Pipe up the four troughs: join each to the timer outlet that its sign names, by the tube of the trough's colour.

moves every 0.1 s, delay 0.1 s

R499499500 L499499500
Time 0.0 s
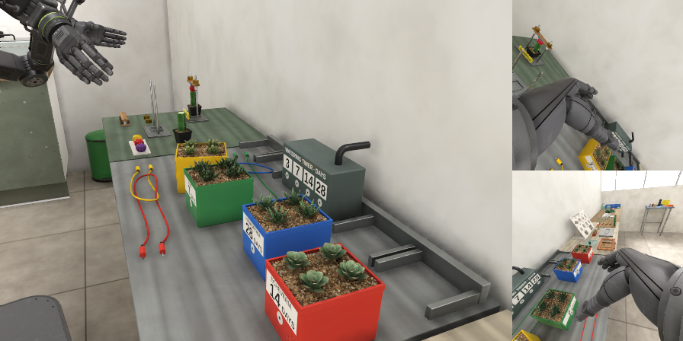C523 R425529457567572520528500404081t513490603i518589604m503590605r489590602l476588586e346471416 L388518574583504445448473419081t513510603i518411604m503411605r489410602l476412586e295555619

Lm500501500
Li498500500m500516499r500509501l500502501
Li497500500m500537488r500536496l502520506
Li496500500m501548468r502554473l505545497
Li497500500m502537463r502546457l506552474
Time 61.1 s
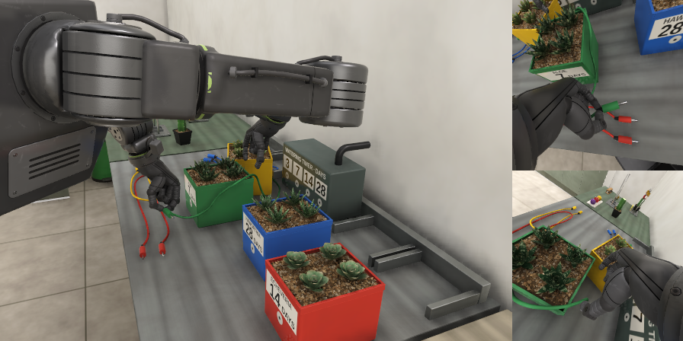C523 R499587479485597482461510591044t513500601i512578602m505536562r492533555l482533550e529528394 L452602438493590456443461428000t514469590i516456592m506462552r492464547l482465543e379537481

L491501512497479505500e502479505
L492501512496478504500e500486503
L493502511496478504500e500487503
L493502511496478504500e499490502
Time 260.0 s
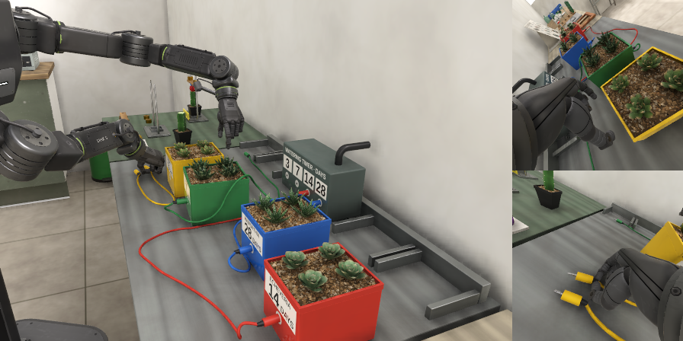C523 R422617529482593531588500548000t514530590i516543591m506538553r492535549l482534544e388565432 L479587518488599507464489593045t512500601i513422602m505464563r492466555l482467550e409529562

R475470490499512508500t506527479
R471470488499516510500m500500499r500501499e499504491
R475475485499518512500i506476478r500501499e502500492
R483482483498519512500e507494492
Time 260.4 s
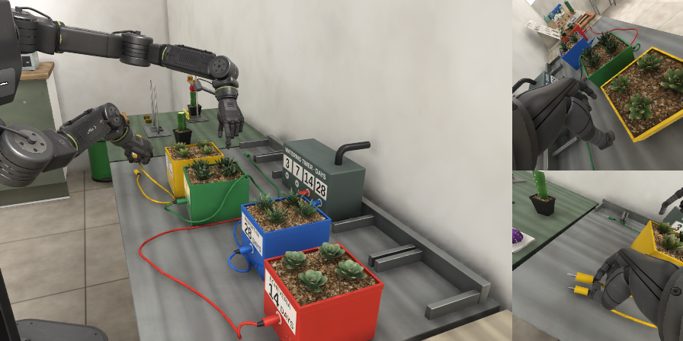C523 R413607526479592534593509534000t514531590i516544591m506538553r492536548l482535543e387566428 L479587518488599507464489593045t512500601i513422602m505464563r492466555l482467550e409529562

R495490479497519512500e510489492
R503496477497519513500e512487491
R511500475497519513500e513486489
R515502474497519513500e513485488
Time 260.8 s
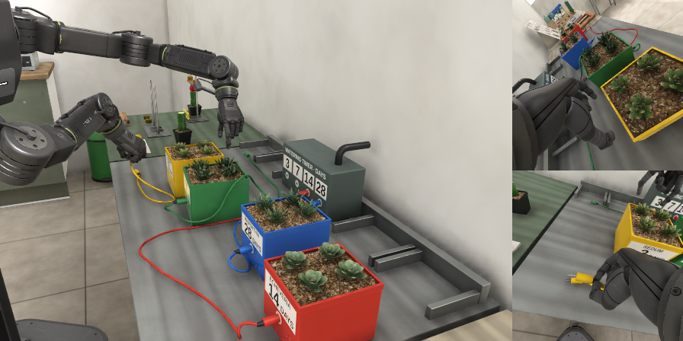C523 R412603519473589537596524512000t514531590i516544591m506538552r492536547l482535543e390564425 L479587518488599507464489593045t512500601i513422602m505464563r492466555l482467550e409529562

R517504473498519513500e512485487
R517504473499519513500e511485486
R516504473499519512500e510486486
R514503475499519512500e509486488
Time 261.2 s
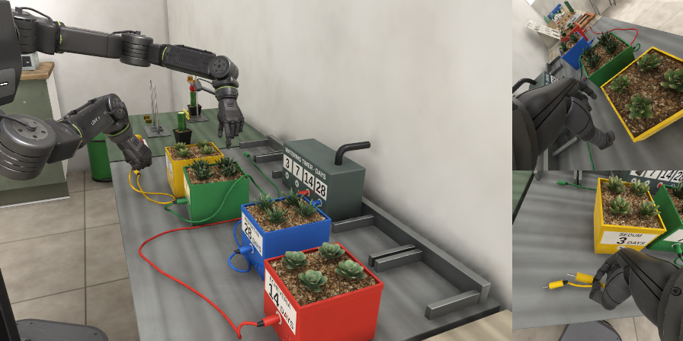C523 R418605510468585542591539489000t513531590i516544591m506538552r492536547l482535543e394559420 L479587518488599507464489593045t512500601i513422602m505464563r492466555l482467550e409529562

R511503479499519511500e508486491
R508502484499520510500e508486495
R504502488498520510500e508486499
R500501491498521509500e507488502
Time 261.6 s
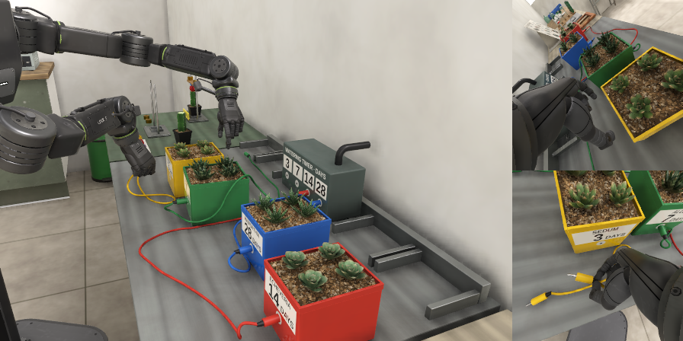C523 R422606504468581548580551468000t513531590i516544591m506538552r492536547l482535543e397554416 L479587518488599507464489593045t512500601i513422602m505464563r492466555l482467550e409529562

R499501493498521509500e506488502
R498501493498521509500e506488503
R498501493499520509500e506488502
R497501493500520509500e505490501
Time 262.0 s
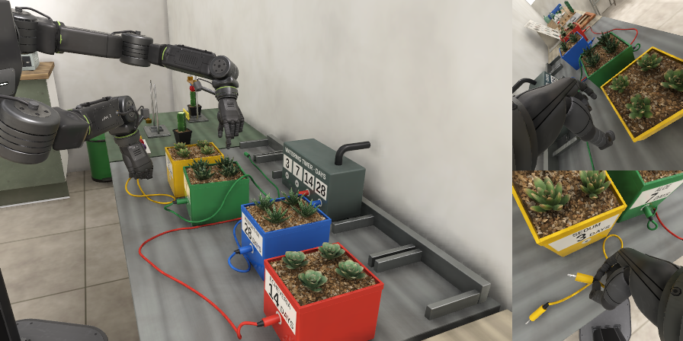C523 R422606501472579554563558448000t513531590i516544591m506538552r492536547l482535543e400550417 L479587518488599507464489593045t512500601i513422602m505464563r492466555l482467550e409529562

R497501493501520508500e505489499
R497501493501521508500e505489499
R498501493502521508500e504490497
R498501493503521508500e504491495
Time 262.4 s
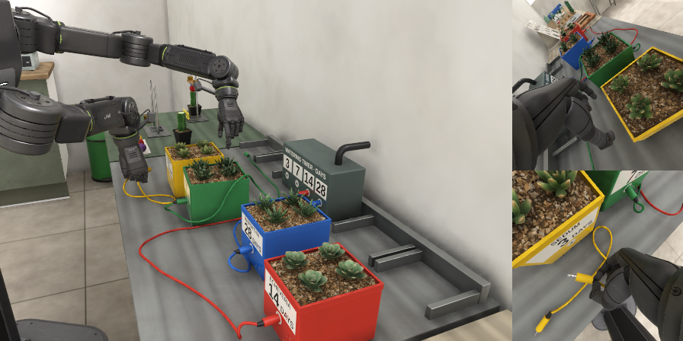C523 R422607499479576561542563435000t513531590i516544591m506538552r492536547l482535543e401546416 L479587518488599507464489593045t512500601i513422602m505464563r492466555l482467550e409529562

R498501493504521508500e503492494
R498502493504520508500e503492493
R498503494504518507500e500498493
R500504495504515505500e499502494
